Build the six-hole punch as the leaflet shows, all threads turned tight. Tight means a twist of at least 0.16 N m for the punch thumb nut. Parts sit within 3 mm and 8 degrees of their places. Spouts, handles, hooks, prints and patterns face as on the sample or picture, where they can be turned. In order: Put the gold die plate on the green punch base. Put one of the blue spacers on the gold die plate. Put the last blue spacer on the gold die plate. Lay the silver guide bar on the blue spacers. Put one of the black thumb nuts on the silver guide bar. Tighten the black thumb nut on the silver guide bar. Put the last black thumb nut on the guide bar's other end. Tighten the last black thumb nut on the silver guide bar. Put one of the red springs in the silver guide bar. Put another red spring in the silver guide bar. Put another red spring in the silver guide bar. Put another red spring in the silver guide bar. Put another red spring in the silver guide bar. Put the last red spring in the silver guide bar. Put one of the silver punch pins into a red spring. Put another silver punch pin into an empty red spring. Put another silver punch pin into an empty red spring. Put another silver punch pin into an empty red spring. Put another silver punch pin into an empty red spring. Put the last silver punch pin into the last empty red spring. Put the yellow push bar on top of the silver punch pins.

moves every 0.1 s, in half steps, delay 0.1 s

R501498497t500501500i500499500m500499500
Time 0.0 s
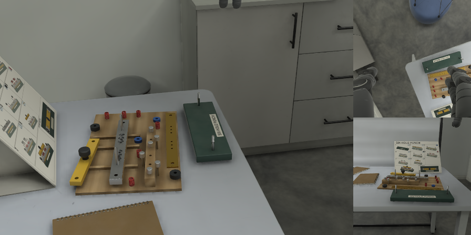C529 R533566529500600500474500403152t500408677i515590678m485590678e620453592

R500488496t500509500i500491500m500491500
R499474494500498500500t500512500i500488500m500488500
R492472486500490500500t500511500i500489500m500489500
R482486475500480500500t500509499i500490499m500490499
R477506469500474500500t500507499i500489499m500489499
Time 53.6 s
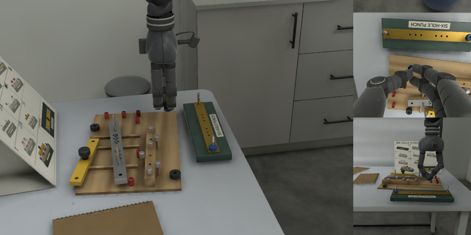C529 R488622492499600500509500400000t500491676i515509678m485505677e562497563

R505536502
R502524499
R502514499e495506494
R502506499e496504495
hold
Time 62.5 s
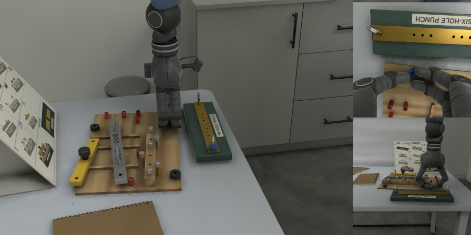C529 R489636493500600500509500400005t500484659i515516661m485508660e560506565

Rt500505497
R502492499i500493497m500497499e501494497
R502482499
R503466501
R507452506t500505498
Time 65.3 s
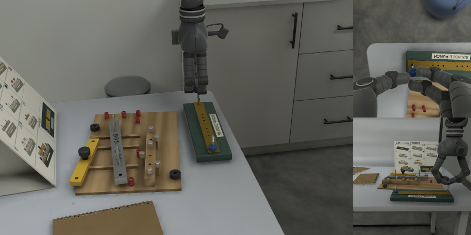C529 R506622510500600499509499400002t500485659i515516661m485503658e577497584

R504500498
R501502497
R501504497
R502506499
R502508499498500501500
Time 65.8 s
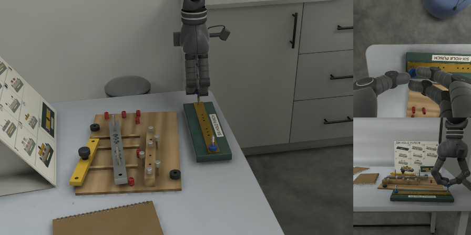C529 R507624510500600499509499400002t500485659i515516661m485503658e577497584

R499508498
R501508497500500500500
R501508497
R501508497
R502508499
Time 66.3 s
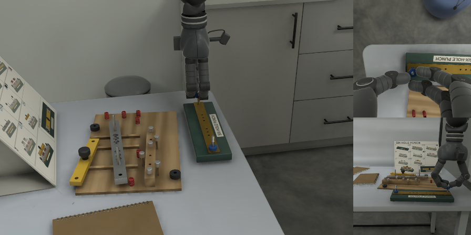C529 R507626510500600498509498400002t500485659i515516661m485503658e576499585

R502508499
R501508497
R501506497
R501506497
R501506497
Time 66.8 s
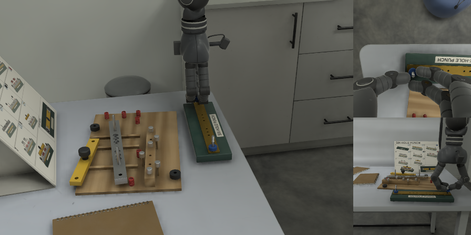C529 R507629510500600498509498400002t500485659i515516661m485503658e576501585

R501508497
R502508499
R502504499
Rt500505498i500490495
R501498497
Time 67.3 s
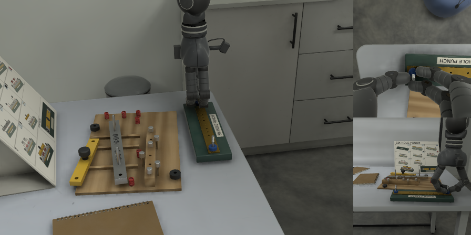C529 R507632510500600498509498400002t500485659i515516661m485503658e575503585

hold
hold
Rt500503499i500495498
Rt500500499i500500501
Rt500498500i500502500m500502500
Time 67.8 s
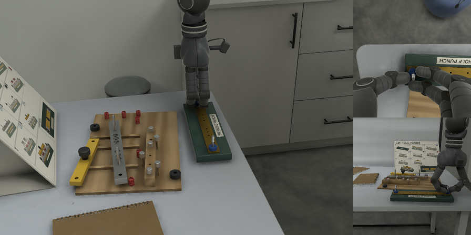C529 R507631510500600498509498400002t500485660i515516661m485503658e575503585

Rt500497500i500503500m500503500
Rt500495500i500505500m500505500
Rt500493500i500507500m500513501
Rt500496499i500503499m500514501
Ri500500499m500511502
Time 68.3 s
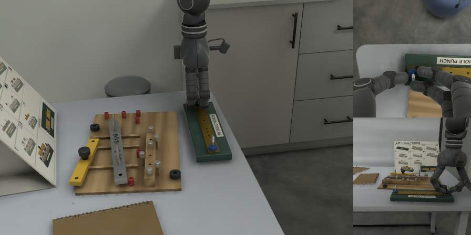C529 R507632510500600498509498400012t500480659i515521661m485508658e575503585

Rm500506501
Rm500503501
R501492497
R499482498e501490497
R495470494e501482493
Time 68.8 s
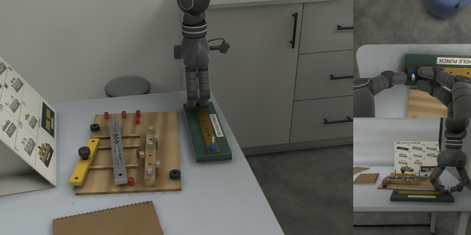C529 R507631510500600498509498400020t500478658i515521660m485520659e575503585

R489460485
R483460477
R474468472
R474480472
R481488478
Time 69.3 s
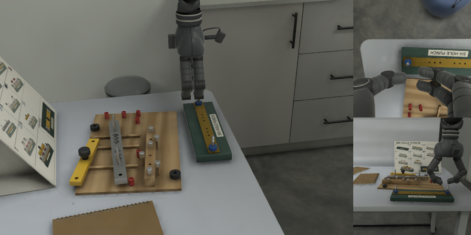C529 R502623506500600498509498400020t500478659i515521660m485520660e574498581

R489492485
hold
hold
hold
hold
Rm500501501
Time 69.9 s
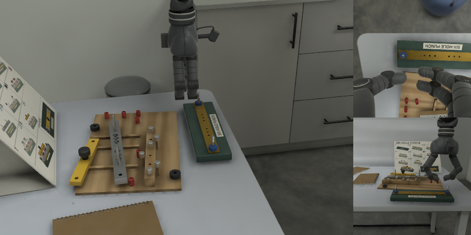C529 R499622503500600498509498400020t500478659i515521660m485520660e571497577

Rt500492508i500508507m500508508
Rt500474518i500529518m500530519
Rt500447520i500548519m500548519
Rt500441511i500555511m500556511
Rt500457501i500539502
Rt500477496
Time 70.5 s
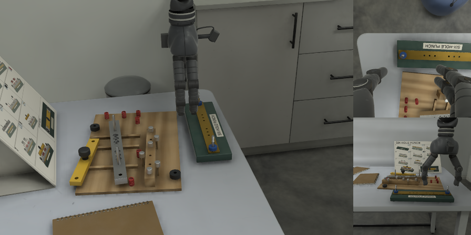C529 R500622503500600498509498400128t500422680i515573681m485573681e571497577

Ri500512497m500512497
Ri500507498m500507498
R499496498t500504500i500498499m500499499
R498482496500498500500t500512500i500489500m500489500
R497468493500494500500t500512500i500488500
